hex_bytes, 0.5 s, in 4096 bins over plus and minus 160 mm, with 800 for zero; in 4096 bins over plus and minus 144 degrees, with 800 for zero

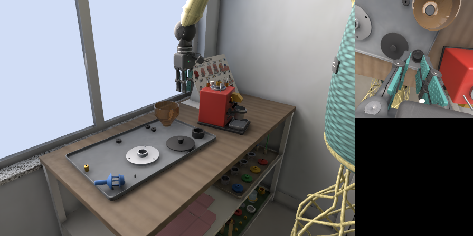R 33 308 994, 1 100 1, 66 -1 75, 22. Base. Camera 1327, 0 42 91, 100 -1 0

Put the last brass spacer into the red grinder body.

91B2A59F97FD7FF7DACD5800800800
